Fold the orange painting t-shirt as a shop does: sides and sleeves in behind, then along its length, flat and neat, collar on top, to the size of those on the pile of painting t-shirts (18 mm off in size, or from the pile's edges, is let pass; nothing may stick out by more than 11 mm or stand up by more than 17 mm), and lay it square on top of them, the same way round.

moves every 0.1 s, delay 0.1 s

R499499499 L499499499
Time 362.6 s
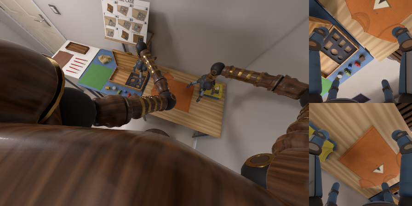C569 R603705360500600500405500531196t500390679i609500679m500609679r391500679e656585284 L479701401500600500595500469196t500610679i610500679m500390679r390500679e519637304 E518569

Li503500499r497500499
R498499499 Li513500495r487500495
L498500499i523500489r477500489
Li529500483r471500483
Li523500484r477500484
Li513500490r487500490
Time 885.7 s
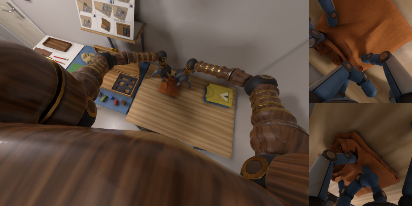C569 R559722391480598507467500406029t500471676i640500661m500520679r526500613e624605309 L530722401519598493467500405029t500516676i474500614m500468678r360500660e430617358 E518569

R503499509 L504499509
R503499510 L504499509
R504499510 L503499509
R503499509e490499507 L503498509
R503499508501500499500 L503498509501500499500
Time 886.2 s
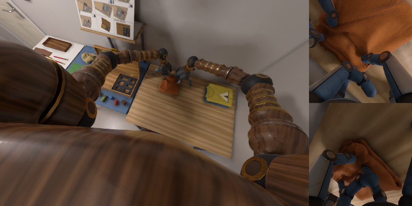C569 R561722397480598507467500405029t500471676i640500661m500520679r526500613e621605311 L531722407519598493467500405029t500516676i474500614m500468678r360500660e435617359 E518569

R504498508502500499500 L503498509502500499500
R503498508502500500500 L502499508
R502499508502500500500 L503499507502500500500
R503499507502500499500 L503499507502500499500
R503499507502500499500 L503499507502500499500
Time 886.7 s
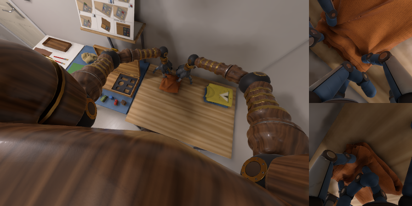C569 R562722403481598509467502406029t500471676i640500661m500520679r526500613e618605313 L533722413520598495467502406029t500516676i474500614m500468678r360500660e438616360 E518569

R503498507502500499500 L502499507502500499500e509497503
R502499506502500499500 L502498506502500500500
R502499505 L502498506502500500500
R502499504502500500500 L502499504502500499500
R502498504 L502499503
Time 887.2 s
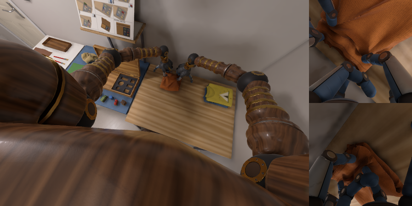C569 R564722407482598512468506406029t500471676i640500661m500520679r526500613e617605314 L534722417521598498467505406029t500517676i474500614m500468678r360500660e440615361 E518569

L501499501
R500499500 L501499500
L500499499
hold
hold
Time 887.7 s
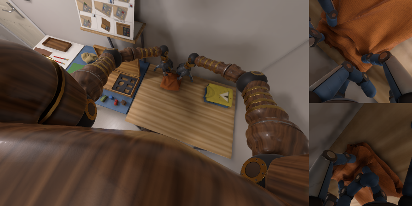C569 R564721408482598513468507406029t500471676i640500661m500520679r526500613e616605314 L535722418522598499467507406029t500516676i474500614m500468678r360500660e440615361 E518569

hold
R499499497501500499500 L499499497501500500500
R498499495502500499500 L499499495502500500500
R498499493502500499500 L499499494503500499500
R499499493502500499500 L498499493
R498499493503500500500 L497499493502500499500
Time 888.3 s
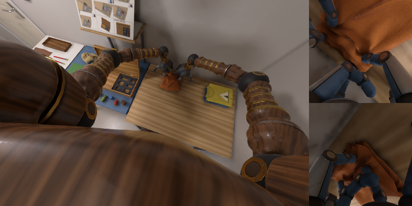C569 R564722407484597515468509406029t500471676i640500661m500520679r526500613e618604313 L535722417522597502467509406029t500516676i474500614m500468678r360500660e438615360 E518569

R498499492503500500500e504498499 L498498493502500499500
R498499492502500499500e502497500 L498499492502500499500
R498498493 L498499492502500499500
R498499492501500500500 L497499492502500500500
R498498492502500500500 L497498493
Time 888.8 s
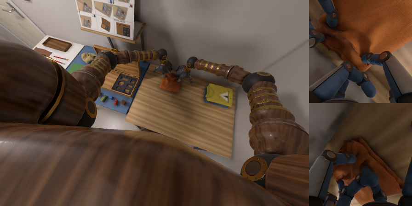C569 R563722404485597519468513406029t500471676i640500661m500520679r526500613e622603312 L534722414524597505468513406029t500516676i474500614m500468678r360500660e432617359 E518569

R498498493 L498498493501500500500
R498498494501500499500 L499498494501500499500
R499499494 L499498494
R499499494 L498499495
hold
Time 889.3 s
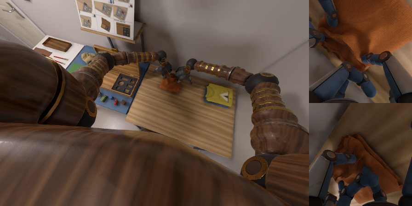C569 R562721401486597521468516407029t500471676i640500661m500520679r526500613e624603310 L533721411525597507468515407029t500516676i474500614m500468678r360500660e429617358 E518569

L500499498
R499499499
hold
hold
hold
R500499496501500500500 L499500496501500500500
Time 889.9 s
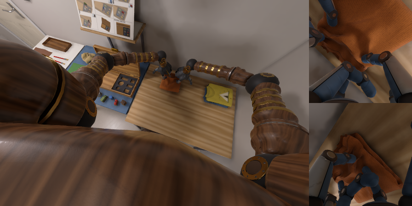C569 R561721400486597521468516407029t500471676i640500661m500520679r526500613e625603310 L532721410525597507468515407029t500516676i474500614m500468678r360500660e428618358 E518569

R499500494 L498500494e500499500
R498501493501500500500 L498500492501500500500e499499500
R497501492501500500500 L498500493
R497500492 L498501492501500500500
R498499491 L497500492
